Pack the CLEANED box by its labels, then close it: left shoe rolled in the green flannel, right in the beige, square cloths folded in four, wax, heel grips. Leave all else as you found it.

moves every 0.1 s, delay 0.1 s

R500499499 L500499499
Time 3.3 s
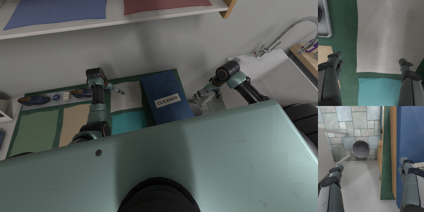C568 R576650331500600500403500478126t500425646i512574647m488574647e618597263 L416673343500600500598500522126t500575645i512426647m488426647e433614265 E487568

E509498
E532494
E566488
E600481
E626476
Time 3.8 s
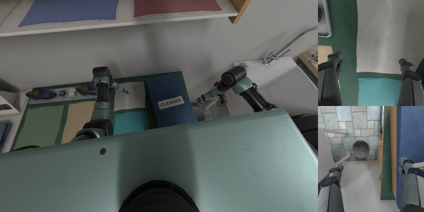C567 R586650322500600500401500488126t500425646i512574647m488574647e620597251 L427673351500600500599500512126t500575645i512426647m488426647e437615272 E493567

E640473
E639474
E623477
E594482
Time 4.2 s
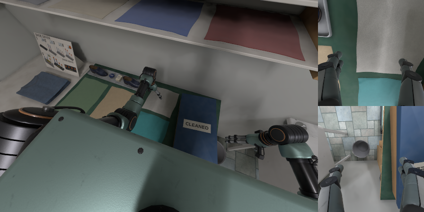C561 R618652265500600500409500540126t500425646i512574647m488574647e611598186 L496674371500600500591500459126t500575645i512426647m488426647e464616298 E524561

E556489
hold
hold
hold
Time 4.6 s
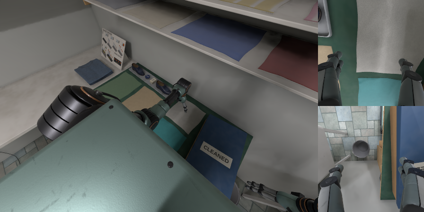C557 R621653225500600500426500567126t500425646i512574647m488574647e590599153 L539675364500600500574500433126t500575645i512426647m488426647e486617305 E542557

hold
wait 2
B499500500
B494500500
B484500500
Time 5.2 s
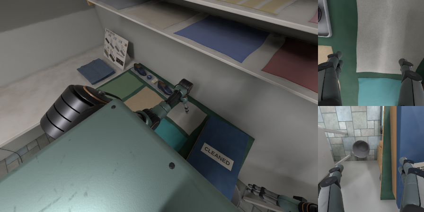C557 R621653224500600500427500568126t500425646i512574647m488574647e589599151 L541675364500600500573500432126t500575645i512426647m488426647e487617305 E543557

R497498498 B472500500
B461500500
B451500500
B444500500
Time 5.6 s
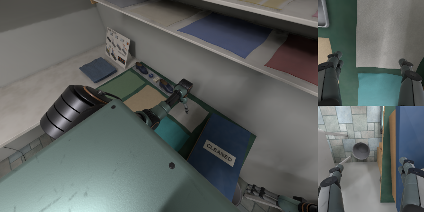C557 R620653223500600499427500568126t500425646i512574647m488574647e588598149 L540676362499600500573500432126t500575645i512426647m488426647e485617303 E543557

B437500500
B434500500
B429500500
B429500500
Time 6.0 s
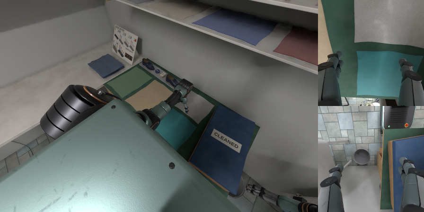C557 R621653224500600500427500568126t500425646i512574647m488574647e589599151 L540676363499600500573500432126t500575645i512426647m488426647e486617305 E543557

B429500501
B434500501
B437500500
B446500500
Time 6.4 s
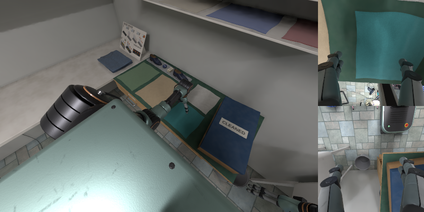C557 R621653224500600500427500568126t500425646i512574647m488574647e589599152 L541675364500600500573500432126t500575645i512426647m488426647e487617306 E543557

B452500500
B462500500
B472500500
B483500500
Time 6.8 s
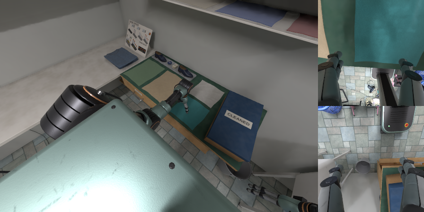C557 R622653224500600500427500568126t500425646i512574647m488574647e590600153 L541675364500600500573500432126t500575645i512426647m488426647e488617306 E543557

hold
hold
hold
hold
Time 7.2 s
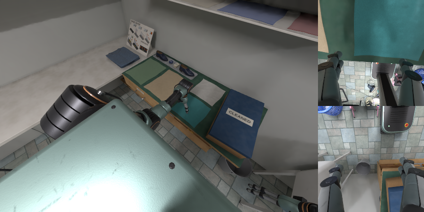C557 R622653224500600500427500568126t500425646i512574647m488574647e589600152 L541675364500600500573500432126t500575645i512426647m488426647e487617306 E543557

hold
hold
hold
hold
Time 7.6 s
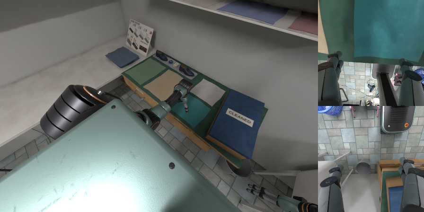C557 R621653224500600500427500568126t500425646i512574647m488574647e589599151 L541675363500600500573500432126t500575645i512426647m488426647e486617305 E543557

hold
hold
hold
E486497
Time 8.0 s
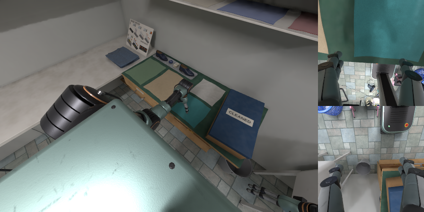C557 R621653224500600500427500568126t500425646i512574647m488574647e589599151 L541676364500600500573500432126t500575645i512426647m488426647e487617305 E543557

E460490
E431483
E416479
E422480
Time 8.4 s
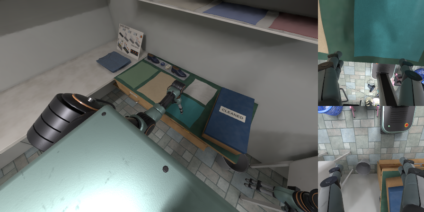C555 R621653238500600500419500558126t500425646i512574647m488574647e598600162 L525676367500600500581500441126t500575645i512426647m488426647e478618302 E536556

E448487
hold
hold
hold
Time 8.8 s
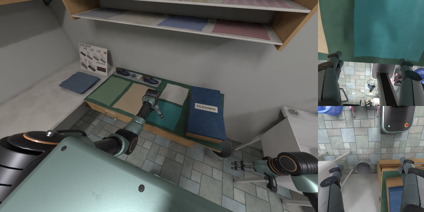C551 R616655268500600500406500535126t500425646i512574647m488574647e613601189 L489677367500600500594500465126t500575645i512426647m488426647e460619293 E521552

hold
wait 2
R498499502500502500500 L499496498500502500500
R496499505500505500500 L500492497500505500500
R493499510500508500500 L500487497500508500500
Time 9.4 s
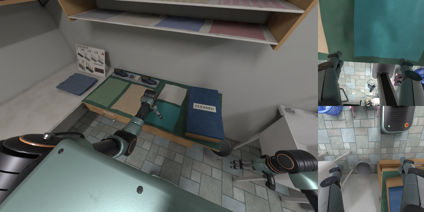C551 R615655270500600500406500535126t500425646i512574647m488574647e613602190 L487677367500600500594500465126t500575645i512426647m488426647e460619292 E520552

R492499513500511500500 L500483496500511500500
R491499517500514500500 L501479495500514499500
R490499519500516499500 L502477494500515499500
R489499520500516500500 L503478494500516499500
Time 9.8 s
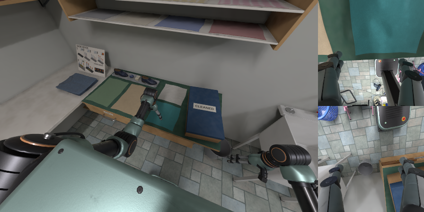C551 R613655275499600500413500549126t500425646i512574647m488574647e606611197 L488671365500600500587500451126t500575645i512426647m488426647e460619291 E520552

R489499520500516501500 L503481493500516499500
R489499520499516502500 L505485491501515498500
R489499520499516502500 L506489490501515497500
R489499519499516503500 L507493489501515496500
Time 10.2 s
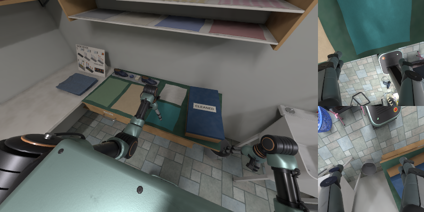C551 R609655283498600499426499567126t500425646i512574647m488574647e596619209 L490663363502600501575499433126t500575645i512426647m488426647e461620289 E520552

R491500517500515503500 L507495489501514496500
R494500510500510502500 L508496488501513496500
R497500503500504501500 L508496489501513496500
L505497492
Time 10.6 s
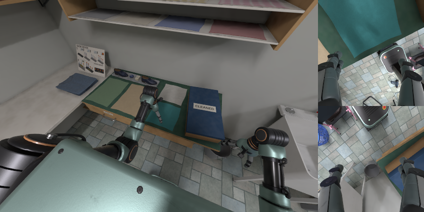C551 R605655290494600499441497581126t500425646i512574647m488574647e590622218 L493661358507600501560497420126t500575645i512426647m488426647e462622285 E520552

L502499496500503499500
hold
hold
hold
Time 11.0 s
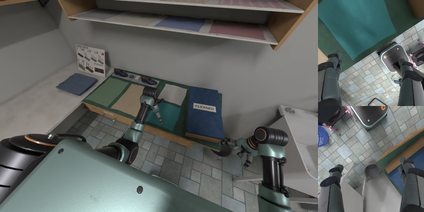C551 R605655291493600499441497581126t500425646i512574647m488574647e590622218 L495660357510600501553496415126t500575645i512426647m488426647e462622284 E520552

hold
L498498499
R499498498 L498498498
hold
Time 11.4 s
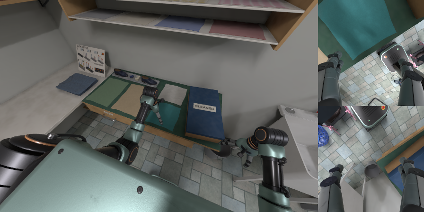C551 R605655290493600499441497581126t500425646i512574647m488574647e590622218 L495660357510600501553496415126t500575645i512426647m488426647e462622284 E520552

L499499499
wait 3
B503499500
B506498500
B508497500
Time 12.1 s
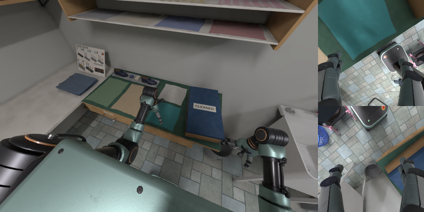C551 R605655290494600499441497581126t500425646i512574647m488574647e590622218 L495660357510600501553496415126t500575645i512426647m488426647e462622284 E520552

B507497500
B506497500
hold
hold
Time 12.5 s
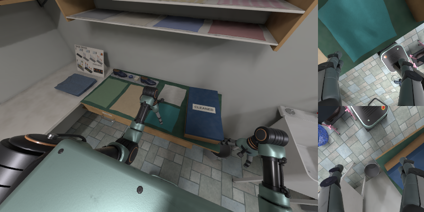C551 R605655290493600499441497581126t500425646i512574647m488574647e590622217 L494660357510600501553496415126t500575645i512426647m488426647e462622283 E520552

hold
hold
hold
hold
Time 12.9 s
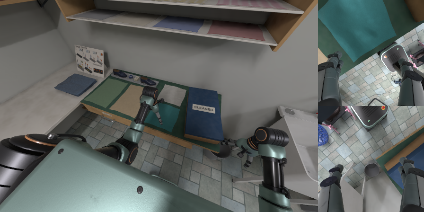C551 R605655290494600499441497581126t500425646i512574647m488574647e590622218 L495660357510600501553496415126t500575645i512426647m488426647e462622284 E520552

hold
hold
hold
hold
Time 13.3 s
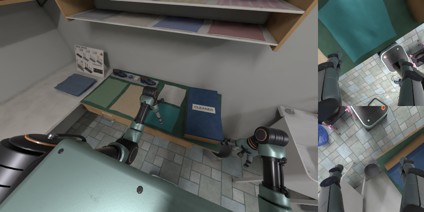C551 R605655290493600499441497581126t500425646i512574647m488574647e590622218 L494660357510600501553496415126t500575645i512426647m488426647e462622284 E520552

hold
hold
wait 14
E495502
E476510
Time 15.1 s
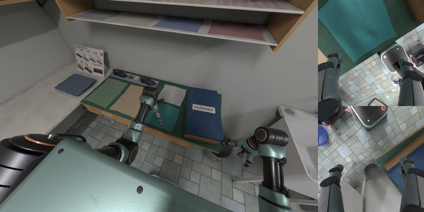C551 R605655290493600499441497581126t500425646i512574647m488574647e590622218 L494660357510600501553496415126t500575645i512426647m488426647e462622284 E520552

E446523
E419536
E407541
E419536
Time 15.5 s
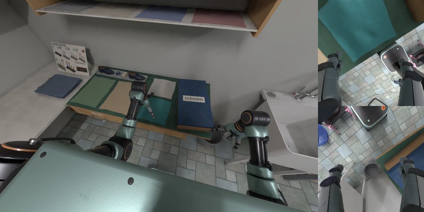C555 R594654308494600498429497570126t500425646i512574647m488574647e591621234 L474659355509600503567496426126t500575645i512426647m488426647e454621278 E511556

hold
hold
hold
hold
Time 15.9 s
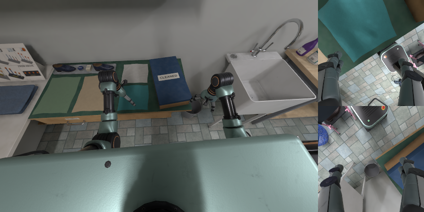C562 R570652332494600496412497548126t500425646i512574647m488574647e587619261 L442657345508600505584496446126t500575645i512426647m488426647e443619266 E495563

hold
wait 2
R500498499 L500498499
R500492499e499494501 L500493499e500493501
R500484499e499485501 L500484499e500484501
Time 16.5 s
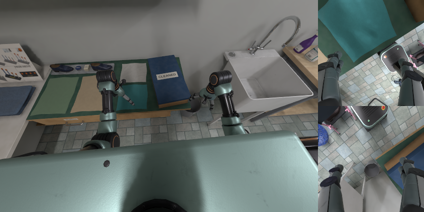C563 R569651333495600496412497547126t500425646i512574647m488574647e587619262 L441656345508600505585496447126t500575645i512426647m488426647e443619265 E494563

R499477499e499479501 L499477499e499478501
R499475498e499478502 L499475498e499477502
R499476498e499478501 L499476499e500477501
R500482499e499480500 L500482499e500479501
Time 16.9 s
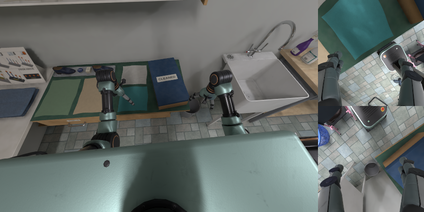C563 R569651333494600496412497547126t500425646i512574647m488574647e587620262 L440656345508600505585496447126t500575645i512426647m488426647e443620265 E494563

R500491499 L500491499
hold
hold
hold
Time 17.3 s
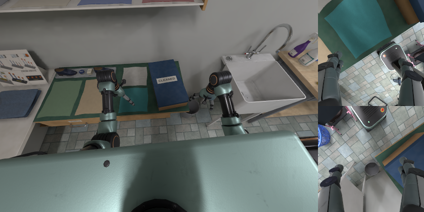C563 R569652333495600496412497547126t500425646i512574647m488574647e587619261 L441657345508600505585496447126t500575645i512426647m488426647e443619265 E494563

hold
hold
B506500500
B517500500
B531500500
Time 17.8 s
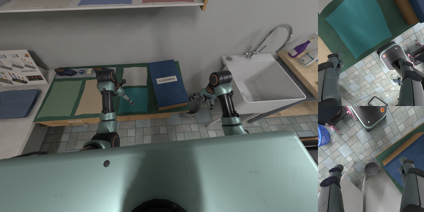C562 R569651334495600497412497547126t500425646i512574647m488574647e587619262 L440656346508600506585496447126t500575645i512426647m488426647e443619266 E494563

B542500500
B552499501
B559499501
B561500500
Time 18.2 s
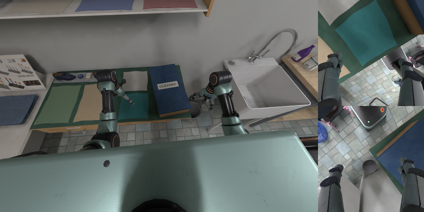C563 R569651334495600496412497547126t500425646i512574647m488574647e588619259 L441657346508599506585496447126t500575645i512426647m488426647e444619263 E494563

B560500499
B557500499
B551501499
B541501500
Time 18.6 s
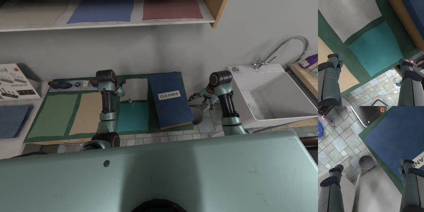C563 R569652333494600496412497547126t500425646i512574647m488574647e588619258 L440657345508600505585496447126t500575645i512426647m488426647e443619262 E494563

B532500500
B520500500
B509498500
B506490500
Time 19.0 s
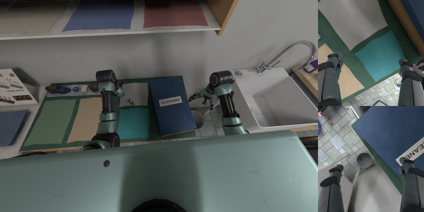C563 R569652332495600496412497547126t500425646i512574647m488574647e588619259 L441657344508600505585496447126t500575645i512426647m488426647e444619262 E494563

B512476500
B520463500
B525456500
B525456500
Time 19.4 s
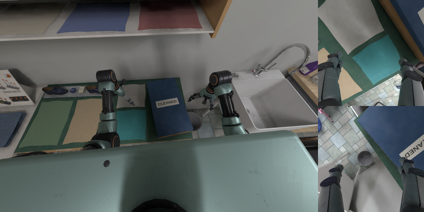C562 R570651334495600497412497547126t500425646i512574647m488574647e587619263 L442656346509599506585496447126t500575645i512426647m488426647e443619267 E494563

B521464500
B512479500
hold
hold
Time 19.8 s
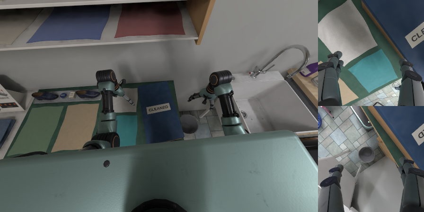C563 R567653331494600495412497547126t500425646i512574647m488574647e583619258 L439656343507600505585496447126t500575645i512426647m488426647e439619262 E494563

hold
hold
hold
hold
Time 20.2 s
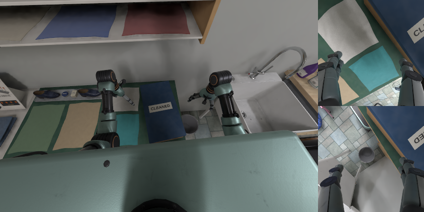C562 R570651334495600497412497547126t500425646i512574647m488574647e589619263 L441657346509599506585496447126t500575645i512426647m488426647e445619267 E494563

hold
hold
hold
hold
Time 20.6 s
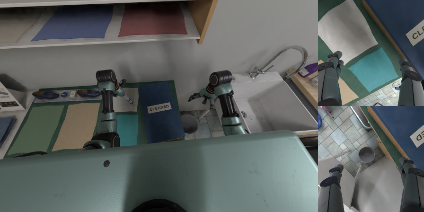C563 R569652333494600496412497547126t500425646i512574647m488574647e587619261 L440656345508600505585496447126t500575645i512426647m488426647e443619265 E494563

R498500501500502500500 L501500498500502500500
R496503504499505501500 L504500498501504499500
R493504505499508502500 L506501496501506498500
R490504505498510502500 L506502493502508498500
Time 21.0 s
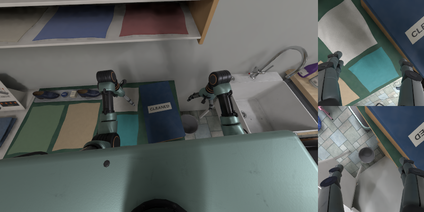C563 R568652334493600496414497551126t500425646i512574647m488574647e586619262 L441657344509599506583496444126t500575645i512426647m488426647e443619265 E494563

R487503505498513502500 L508502491502509498500
R484504507497515503500 L509502490503511498500
R484504508497515503500 L509502491503512497500
R484505508497515503500 L510503490502512497500
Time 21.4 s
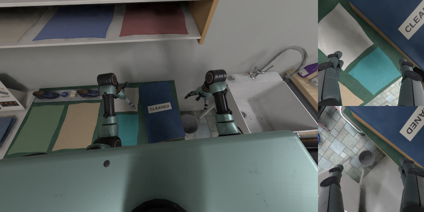C563 R562654337489599494426496567126t500425646i512574647m488574647e581620265 L445658342513599508574495433126t500575645i512426647m488426647e445621261 E494563

R484505509497516503500 L510503491502512497500
R485505508497516503500 L510503490502512497500
R484505508497516503500 L511503490503512497500
R484505508497515503500 L511503490503512497500
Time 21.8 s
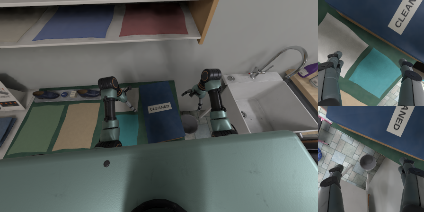C563 R556657341483598492442497582126t500425646i512574647m488574647e575620269 L449659338518598508561495421126t500575645i512426647m488426647e447622257 E494563

R484505509497516503500 L511503490502512497500
R485505509497516503500 L510502491502512497500
R484506508497516503500 L510503491502512497500
R485506507497515503500 L510504491503511497500
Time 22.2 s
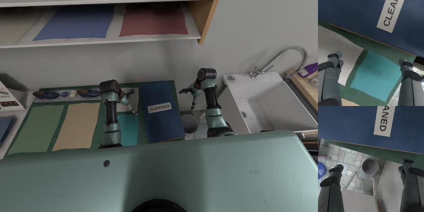C563 R549660345477597492462499593126t500425646i512574647m488574647e570620272 L454661334524597507546495411126t500575645i512426647m488426647e449623253 E494563

R485508507498514502500 L510506491502510498500
R485511506498512502500 L510509492502509498500
R487514504499509502500 L510512494502507498500
R489516502499506501500 L509515496501505499500
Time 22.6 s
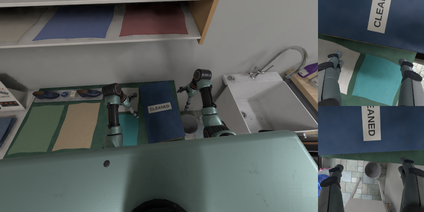C563 R543664348473596493481502598126t500425646i512574647m488574647e566620274 L459664332528596507533497406126t500575645i512426647m488426647e451623250 E494563

R492515500499504501500 L507514497500503499500
R494511500 L505511499
R497505499 L502506499
hold
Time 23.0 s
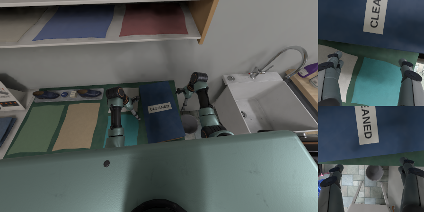C563 R540670349471595493485503599126t500425646i512574647m488574647e564620274 L461670331529595506530497405126t500575645i512426647m488426647e452623249 E494563

hold
hold
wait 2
R501500500 L500499500
hold
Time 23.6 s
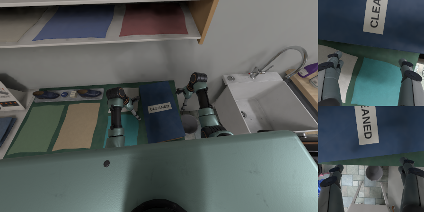C563 R540670349471595493485503599126t500425646i512574647m488574647e563620273 L461670331529595506530497405126t500575645i512426647m488426647e453623248 E494563

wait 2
R500501499 L500501499
R500503498 L501504499
R500507498 L502507499
R500509499501501500500 L503510500500501500500
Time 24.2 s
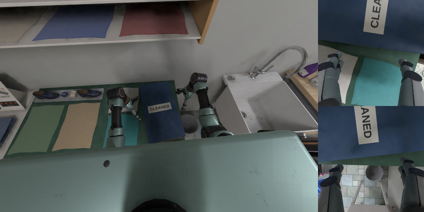C563 R540671349471595493485503599126t500425646i512574647m488574647e564620274 L462671331529595506530497405126t500575645i512426647m488426647e453623249 E494563

R500512499 L503512500
R500514498 L503513500
R499515498 L503515500
R498515498 L503515500
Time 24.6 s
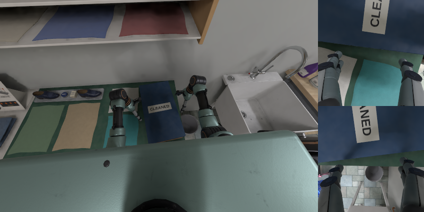C563 R540676349471596494486502599126t500425646i512574647m488574647e563621273 L463676332529595506529497404126t500575645i512426647m488426647e453623249 E494563

R498513498 L503513500
R498511499 L503511500
R499508499 L502508499
R499505499 L501505500
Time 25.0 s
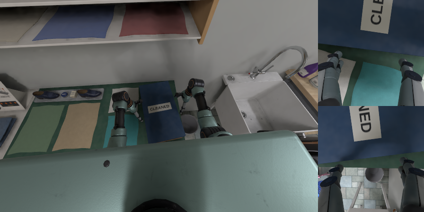C563 R539682348471595494486502599126t500425646i512574647m488574647e563621273 L464682332529595506529497404126t500575645i512426647m488426647e453623249 E494563

L500503499
hold
hold
hold
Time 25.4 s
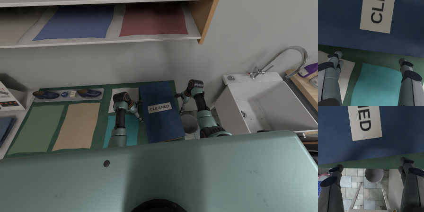C563 R539683348471596494486502599126t500425646i512574647m488574647e562621273 L465683332529595506529497404126t500575645i512426647m488426647e453623249 E494563

R499499499 L501499499
hold
R498499499
R497499498
hold
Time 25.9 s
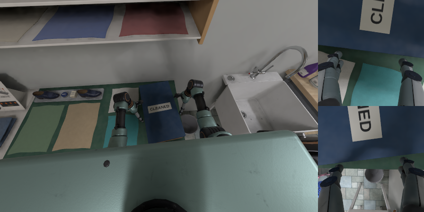C563 R539683348471596494486502599126t500425646i512574647m488574647e562621273 L465683332529595506529497404126t500575645i512426647m488426647e454623249 E494563

hold
hold
hold
R498499499 L498499499 B500498500
R495499499 L495499499 B500495500
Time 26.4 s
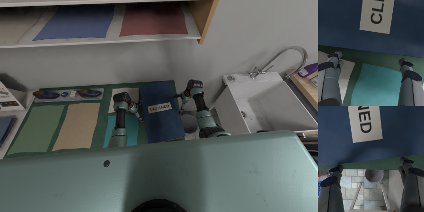C563 R538683348471596494486502599126t500425646i512574647m488574647e562621272 L465683332529595506529497404126t500575645i512426647m488426647e454623249 E494563

R492499499 L492499499 B500492500
R490499498 L491499498 B500490500
R489499498 L489499498 B500488500
R487499497 L487499497 B500486500
